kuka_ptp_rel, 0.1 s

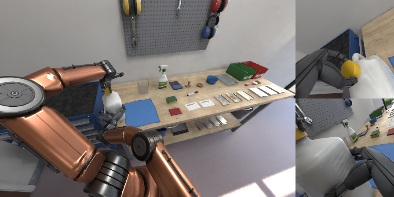R joints -60 98 31 62 38 -80 30, 320 479 147, 49 86 -14, 87 -50 0, 81, tips 12 -20 98, 18 97 100, 3 97 101, -11 96 99. L joints -73 -24 -88 108 -84 69 90, 352 533 273, 0 -1 -100, -19 -98 1, 41, tips 13 -14 104, 21 -66 105, 6 -67 105, -8 -36 47. Torso joints 205. Camera 50 42 697, 61 37 -70, 52 -86 0

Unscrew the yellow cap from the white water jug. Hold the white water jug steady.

R: PTP_REL {A1 0.05, A2 -0.07, A3 -0.01, A4 0.16, A5 -0.01, A6 -0.06, A7 0.07}
L: PTP_REL {A1 -0.78, A2 0.30, A3 -0.71, A4 -0.09, A5 0.27, A6 0.88, A7 2.18}
L: GRIP(25.7)
